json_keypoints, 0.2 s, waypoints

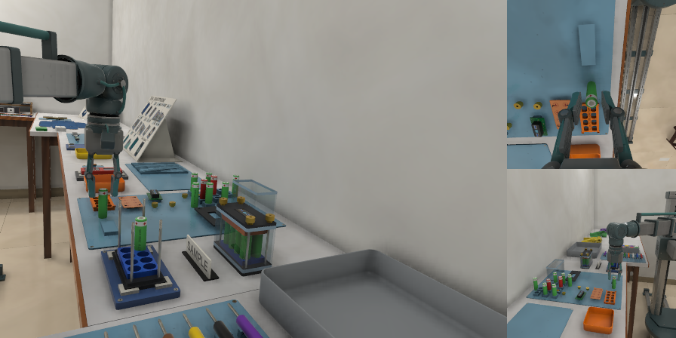R 486 -479 868, 0 0 -100, 1 100 0, 32. Base. Camera -307 -379 1086, 84 -50 -19, -50 -86 9
{"arm": {"points": [486.6, -478.9, 987.9, 486.3, -504.8, 867.8, 486.7, -452.6, 867.9]}, "base": [0.0, 0.0, 0.000]}

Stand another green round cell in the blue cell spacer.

{"arm": {"points": [486.6, -478.9, 987.9, 486.3, -494.8, 867.8, 486.6, -462.6, 867.9]}, "base": [-0.2, 0.0, 0.000]}
